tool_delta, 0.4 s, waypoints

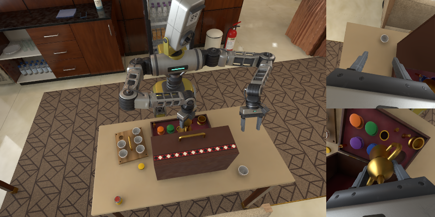R 91 891 629, 0 100 0, 70 0 71, 64. L 420 847 549, 4 87 -48, -100 0 -7, 70. Base. Camera 1105, -4 77 64, 100 5 0

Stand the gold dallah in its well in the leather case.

R440588526500500472490 L500500500500500500500 B500500500
